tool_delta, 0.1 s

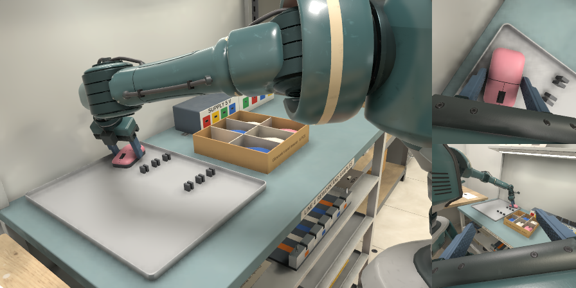R 568 132 747, -100 7 2, 0 -38 93, 110. L -278 427 921, 11 92 38, 95 1 -30, 63. Base. Camera 455, -3 41 91, 100 7 0

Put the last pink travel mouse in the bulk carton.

L499500500500500500496 B500500500
